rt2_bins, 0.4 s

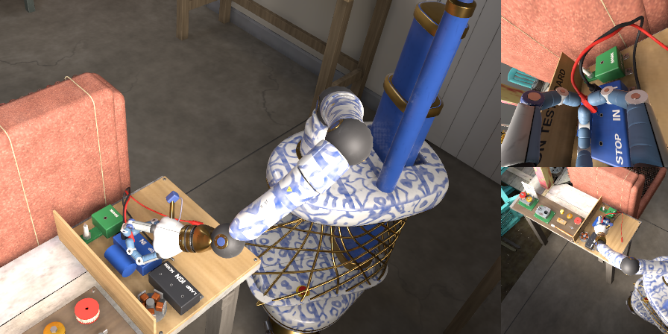R 639 183 799, 78 -51 -36, -42 -1 -91, 12, tips 0 -14 131, 14 7 131, -11 6 131. Camera 704 959 1787, -29 -66 -70, -95 30 11

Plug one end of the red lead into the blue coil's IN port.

0 127 128 121 129 126 128 255 128 128 128 128 128 128 128 128 128
